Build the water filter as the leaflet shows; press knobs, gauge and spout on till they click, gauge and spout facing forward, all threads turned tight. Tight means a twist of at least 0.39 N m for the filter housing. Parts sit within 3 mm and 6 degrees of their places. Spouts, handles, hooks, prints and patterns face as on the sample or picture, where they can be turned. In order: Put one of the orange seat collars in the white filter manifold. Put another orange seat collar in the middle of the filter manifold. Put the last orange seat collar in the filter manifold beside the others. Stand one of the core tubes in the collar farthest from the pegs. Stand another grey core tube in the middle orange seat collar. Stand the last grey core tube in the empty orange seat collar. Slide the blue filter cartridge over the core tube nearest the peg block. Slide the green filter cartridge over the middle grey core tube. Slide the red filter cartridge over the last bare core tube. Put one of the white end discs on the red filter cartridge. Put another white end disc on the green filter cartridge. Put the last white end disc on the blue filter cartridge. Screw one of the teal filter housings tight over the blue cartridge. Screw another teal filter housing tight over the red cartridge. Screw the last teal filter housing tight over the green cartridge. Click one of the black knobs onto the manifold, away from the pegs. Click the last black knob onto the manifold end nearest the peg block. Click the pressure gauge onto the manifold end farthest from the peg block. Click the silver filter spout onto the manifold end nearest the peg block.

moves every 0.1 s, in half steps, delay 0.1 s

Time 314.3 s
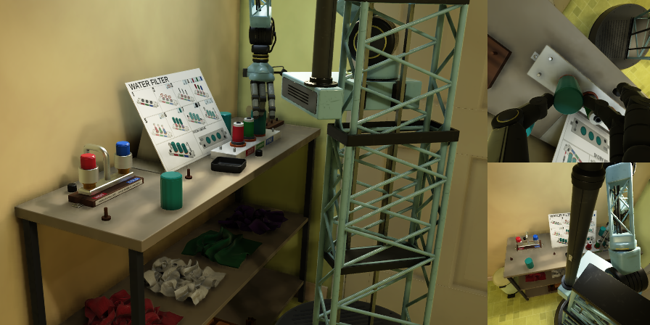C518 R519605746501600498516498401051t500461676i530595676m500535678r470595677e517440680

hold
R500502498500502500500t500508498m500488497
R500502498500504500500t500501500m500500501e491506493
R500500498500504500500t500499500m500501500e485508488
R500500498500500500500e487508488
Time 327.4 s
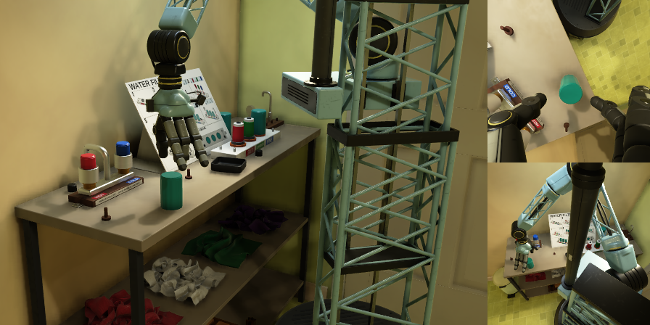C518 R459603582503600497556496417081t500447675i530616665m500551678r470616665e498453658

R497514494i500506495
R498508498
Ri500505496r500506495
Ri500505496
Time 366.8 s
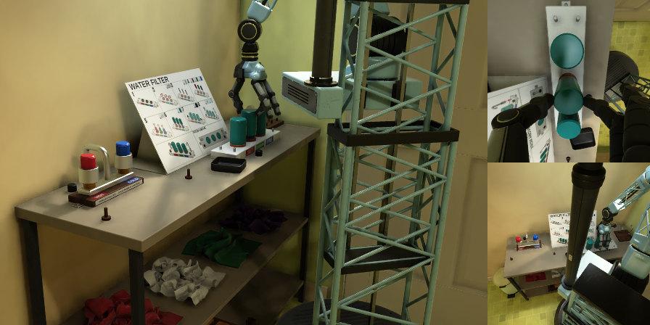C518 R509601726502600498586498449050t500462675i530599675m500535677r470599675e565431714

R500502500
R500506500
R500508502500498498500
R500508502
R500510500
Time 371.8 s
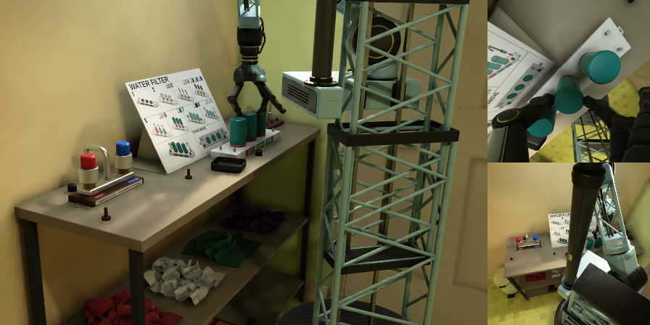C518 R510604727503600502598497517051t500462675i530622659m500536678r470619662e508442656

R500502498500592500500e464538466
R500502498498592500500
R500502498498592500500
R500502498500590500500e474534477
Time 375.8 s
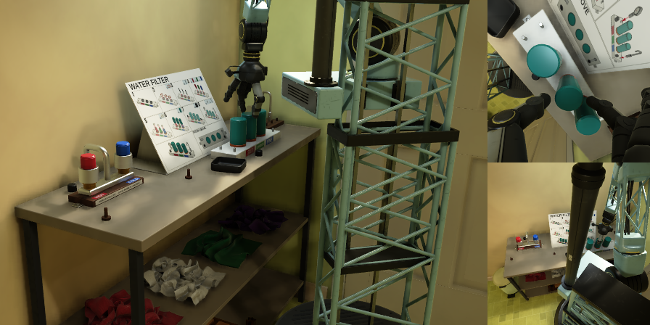C518 R510601726499600503444497583065t500455675i530624657m500543678r470622660e533427679

R500500502500396500500
R500500500500396500500
R500500500498396500500
R500498500498396500500
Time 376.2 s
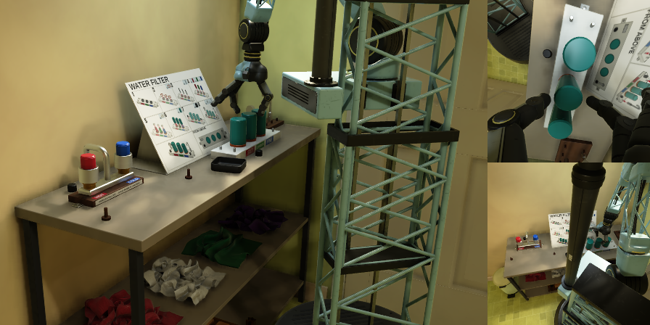C518 R509601726497600501402497519065t500455675i530624657m500543678r470625657e542426688

R502500500500396500500e530500536
R502500500500396500500
R500500500500396500500
R500500502500396500500
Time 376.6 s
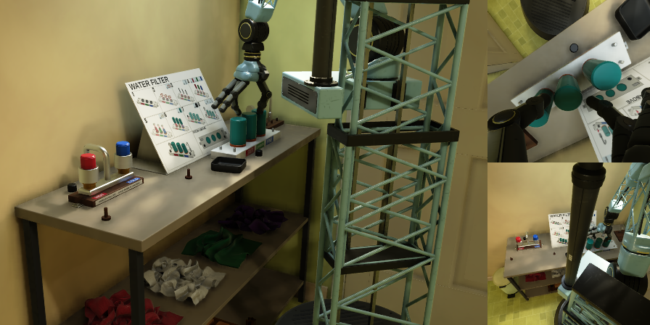C518 R510601726498600499417498444065t500455675i530624657m500543678r470625657e549426696

R500502500500396500500e526508535
R500506500500400500500
R500514502500418500500
R500518502498440500500
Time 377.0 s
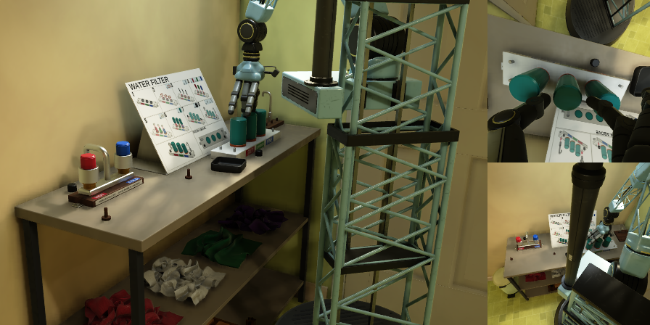C518 R509602726499600498481498402065t500455675i530624657m500543678r470625657e554428704

R500512498498468500500
hold
hold
hold
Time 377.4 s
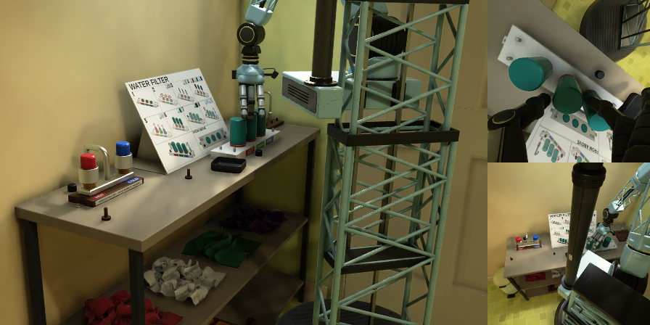C518 R509604726500600497509497400065t500455675i530624657m500543678r470625657e556430708

R500500502500504500500t500501500m500498500
Rt500505500m500495500
R500500500500504500500
R500500500500506500500t500505500m500495500
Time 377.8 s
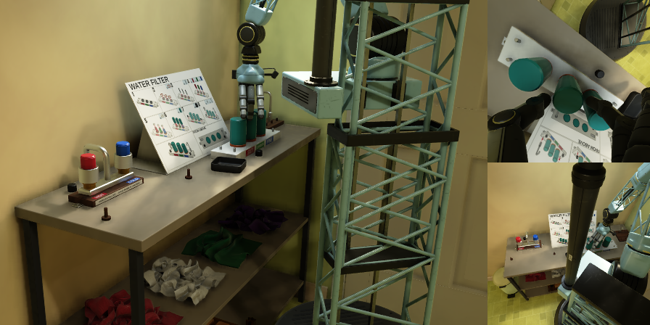C518 R509604726500600497508497400063t500456675i530624657m500541678r470625657e556430708

R500500500500506500500t500505500m500495500
R500500500500504500500t500499500m500495500
Rt500500501m500499500
Rt500511498i500497503m500485496r500496503
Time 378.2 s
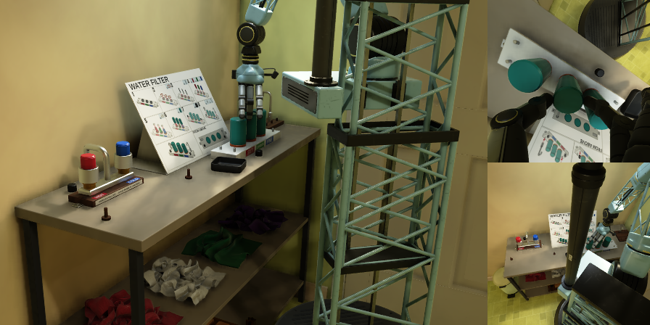C518 R509604726500600497504497400054t500459676i530624657m500537678r470625657e555430708

Rt500523495i500494505m500469490r500493506
Rt500530490i500493506m500458483r500493506
Rt500529491i500501500r500501500
hold
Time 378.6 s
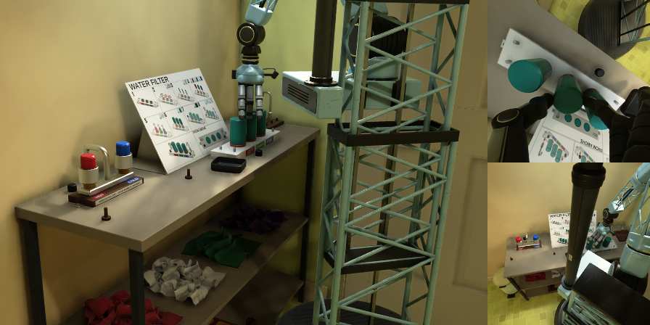C518 R509604726500600497504497400050t500461676i530619661m500535677r470619661e555430708

Ri500503498
hold
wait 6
R502500498500504500500t500518496i500503497m500472491r500501499
R502500498500508500500
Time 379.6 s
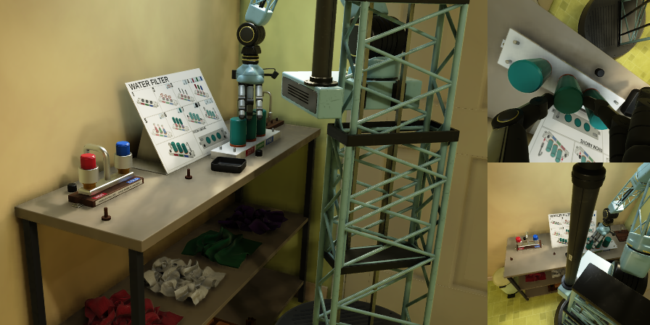C518 R509604726500600497504497400050t500462675i530622659m500535677r470622659e555430708

R502500498500526500500i500503497e490496485
R502500498500548500500r500499500
R500500498500576500500r500499501
R500500498500598500500t500515496
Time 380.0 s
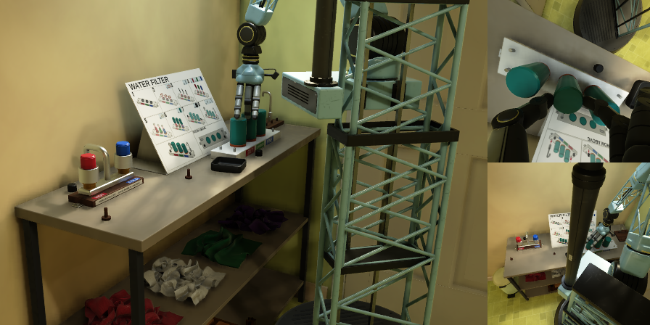C518 R509604726499600497485497401050t500461676i530622659m500535677r470623659e553430705

R502500498500608500500
R502500498500612500500
R502500498500612500500e464496460
R502500498500610500500
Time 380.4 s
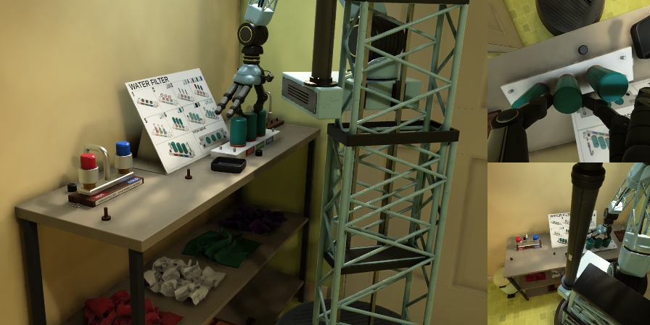C518 R509604727498600499421497439051t500460676i530622659m500534677r470622659e547428699

R502500498500610500500
R502500498500610500500
R502500498500610500500e461502457
R500500496500610500500
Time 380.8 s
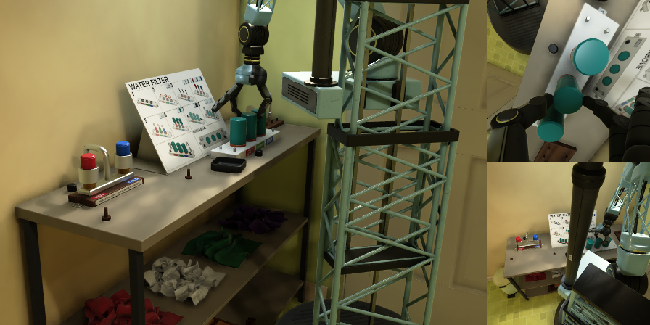C518 R509604727497600501401497516051t500460675i530622659m500534677r470622659e540428691

R500500496500612500500
R500500496500612500500e457510451
R500500496500610500500
R500500496500608500500e454514446
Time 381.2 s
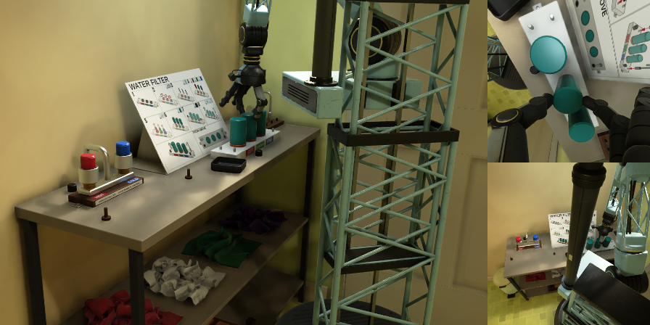C518 R510604727499600502444497583051t500460675i530622659m500534677r470622659e531429682

R500500496500608500500
R498502496500606500500
R498500496500604500500e452524446
R498500498500600500500
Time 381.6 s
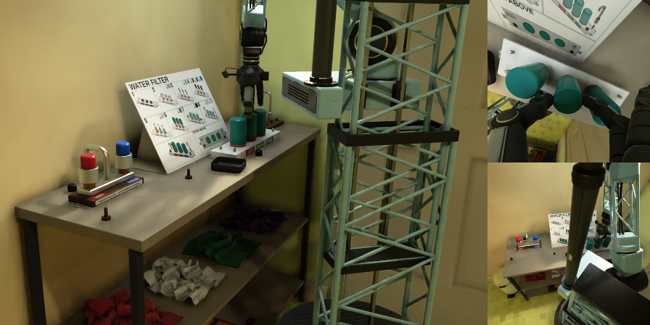C518 R510604727501600503520497598051t500461675i530623659m500534677r470622659e522433672

R498502498500598500500
R498502498500598500500
R498500498500596500500e455532451
R498500498500594500500
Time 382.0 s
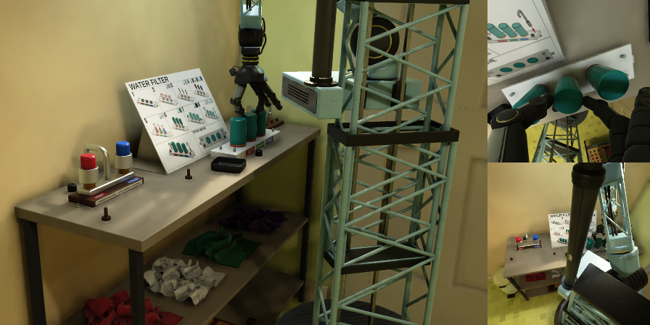C518 R510604727502600502581497559050t500461675i530623659m500534677r470622659e513438662

R498502500500594500500
R498502500500596500500
R498502500500596500500e464536464
R498502500500596500500
